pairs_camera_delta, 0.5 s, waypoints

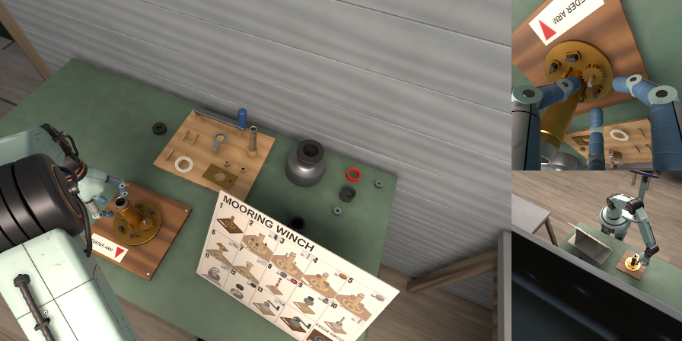R -399 90 811, 14 55 82, -11 -82 57, 44, tips 0 -30 147, 26 15 147, -26 15 146. Base. Camera 867, 4 -51 -86

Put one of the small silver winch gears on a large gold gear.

position x=+16 y=-46 z=-74 rotation rx=+0.1 ry=+0.1 rz=+0.2 grip=-7 thumb thumb_x=+0 thumb_y=+4 thumb_z=-1 index index_x=-5 index_y=-3 index_z=-2 middle middle_x=+5 middle_y=-3 middle_z=-2 | base forward=+0 left=+0 turn_left=+0.0
